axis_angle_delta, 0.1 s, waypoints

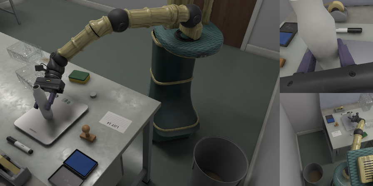R 376 -729 852, 84 -35 -41, -38 -93 0, 39. Camera 1078 -472 1506, -72 15 -68, 21 98 0

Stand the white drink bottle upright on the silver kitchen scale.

position: 0.0 0.0 -0.7; gripper: 2.9
